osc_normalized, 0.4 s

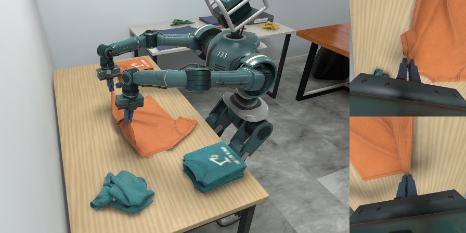R 574 -270 905, -1 -1 -100, 99 13 -1, 3. L 560 52 914, 17 1 -99, -98 -12 -17, 6. Base. Camera 723 1043 1619, -30 -76 -57, -93 36 0

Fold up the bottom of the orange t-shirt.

[0.034, 0.006, -0.032, 0.003, -0.031, 0.001, 0.99, 0.033, 0.000, -0.025, 0.008, -0.018, -0.001, 0.87, 0.000, 0.000, 0.000]
